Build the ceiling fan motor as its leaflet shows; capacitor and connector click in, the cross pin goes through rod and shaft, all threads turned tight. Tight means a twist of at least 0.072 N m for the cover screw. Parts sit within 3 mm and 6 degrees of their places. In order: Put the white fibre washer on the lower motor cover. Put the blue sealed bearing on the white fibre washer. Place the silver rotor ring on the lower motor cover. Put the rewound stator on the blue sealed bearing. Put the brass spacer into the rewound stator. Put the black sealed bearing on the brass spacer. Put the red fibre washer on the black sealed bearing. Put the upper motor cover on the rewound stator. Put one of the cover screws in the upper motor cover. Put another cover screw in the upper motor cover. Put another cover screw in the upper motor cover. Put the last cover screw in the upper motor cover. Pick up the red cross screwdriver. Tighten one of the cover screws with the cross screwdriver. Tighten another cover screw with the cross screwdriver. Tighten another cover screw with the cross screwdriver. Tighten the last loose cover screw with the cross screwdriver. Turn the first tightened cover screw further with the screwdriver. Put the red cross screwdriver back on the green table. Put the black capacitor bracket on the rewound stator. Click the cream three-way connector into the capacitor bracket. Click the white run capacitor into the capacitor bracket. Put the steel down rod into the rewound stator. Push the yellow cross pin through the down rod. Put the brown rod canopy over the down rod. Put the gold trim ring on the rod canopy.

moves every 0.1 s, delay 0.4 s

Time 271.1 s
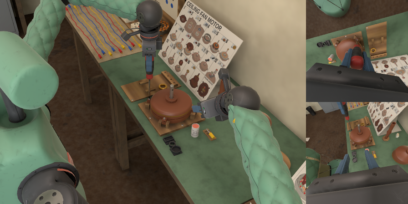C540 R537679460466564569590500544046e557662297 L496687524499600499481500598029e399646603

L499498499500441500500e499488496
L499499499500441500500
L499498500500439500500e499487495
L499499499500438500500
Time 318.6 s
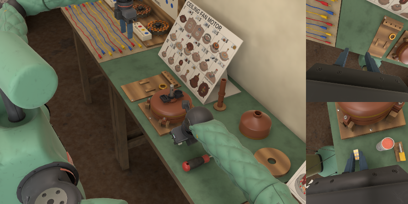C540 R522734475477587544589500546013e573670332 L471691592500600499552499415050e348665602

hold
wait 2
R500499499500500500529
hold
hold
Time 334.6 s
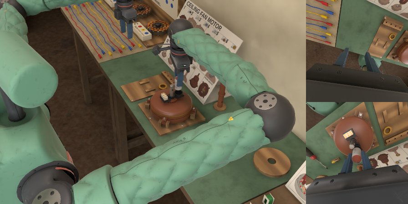C540 R523703521500600500480500598026e565638402 L471691592500600499553499415050e348665602

R500510499e502510505
R500509499500500501500e502510505
R500509499500500502500e502511506
R500507499499500503500
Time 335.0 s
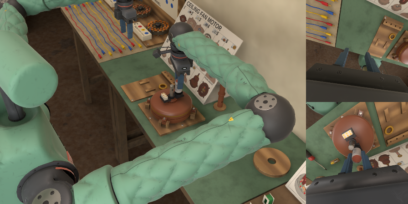C540 R524707521500600500480500598026e566639402 L471691592500600499553499415050e348665602

R500505499498500503500
R500506499499500503500
hold
hold
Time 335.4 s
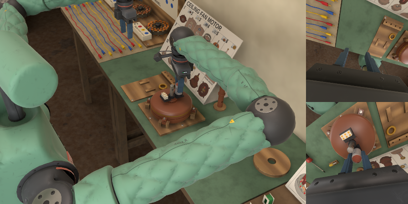C540 R524710521498600499480500598026e566642402 L471691592500600499552499415050e348665602

hold
R498507498
R498508498
R498509498
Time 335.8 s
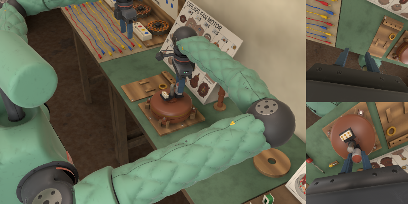C540 R524710521495600499480501598026e567643402 L471691592500600499552499415050e348665602

R498510498
hold
hold
R498512498
R498513498
R498514498
R499515499
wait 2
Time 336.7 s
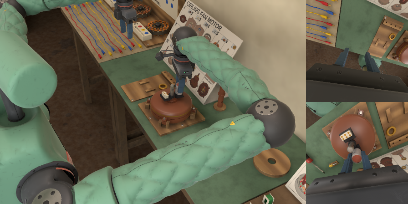C540 R524710521495600498480501598026e567643402 L471691592500600499552499415050e349665602

hold
R498509498501500498514
R497503498502500496500
R497500498502500496500
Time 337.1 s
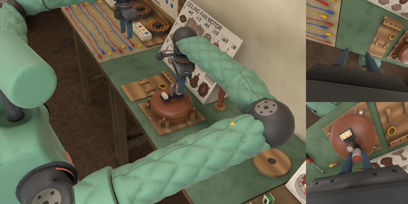C540 R524711521495600498480501598026e567644403 L471691592500600499552499415050e349665602

R498498498502500497500
R499494498
R499494498
R499491498
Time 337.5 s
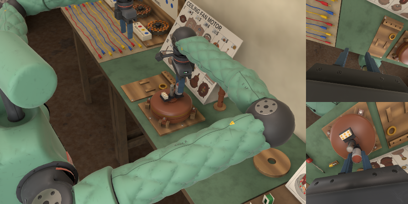C540 R524711521498600499480501598036e567643403 L471692592500600499553499415050e349665602

R501486499500501500500
R504480499500504500500
R510477500500510500497e496490501
R522478501500521500500e496489499
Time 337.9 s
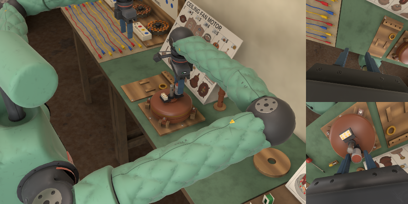C540 R524710521500600500480500598040e566641402 L471691592501600499552499415050e348665602

R535482503500531500500e496489498
R543487503500537500500
R546489504500540499500
R547492504500541499500
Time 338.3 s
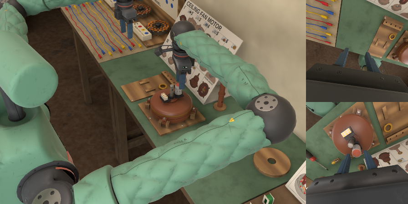C540 R527702521500600500490500599039e565636400 L471691592500600499553499415050e348665602

R546494504500540500500
R545498504500538500500e498500506
R541500504501535499500e498500508
R532503503501528499500e499503509
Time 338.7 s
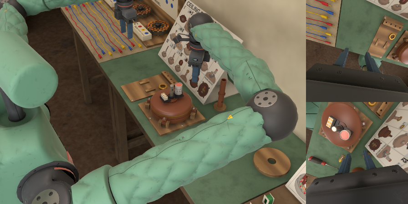C540 R544697523500600500541500591037e564632398 L471691592500600499553499415050e348665602

R522503501500520499500e499504510
R513503500500512500500
R507501500500507500500
hold
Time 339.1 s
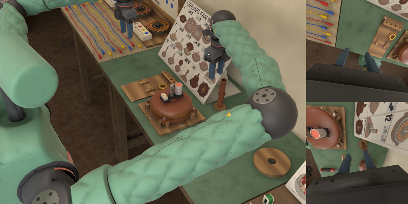C540 R562697525500600500581500558037e563631398 L471691592500600499553499415050e348665602

hold
hold
hold
hold
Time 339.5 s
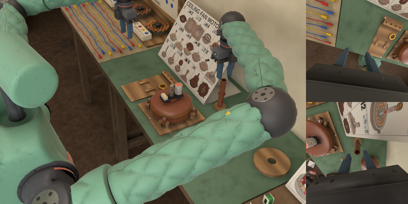C540 R567699525499600500590501544037e563631399 L471691592500600499552499415050e348665602

R500503499
R500509499
R499519499
R499525499
R499526498
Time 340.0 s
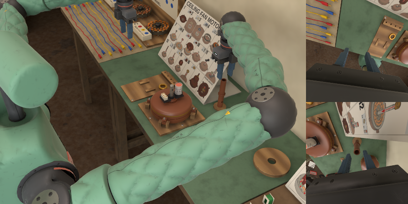C540 R567699525500600500590500544037e563632399 L471691592500600499552499415050e348665602

R500520499
R499511499501501499500
R499505499
R499501498
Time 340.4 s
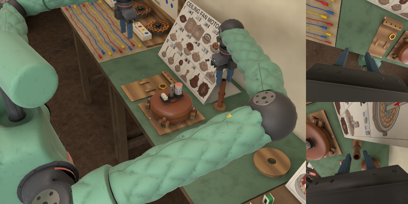C540 R567709525500600500590501544037e565636399 L471691592500600499553499415050e348665602

hold
R500499499500500500463
hold
hold
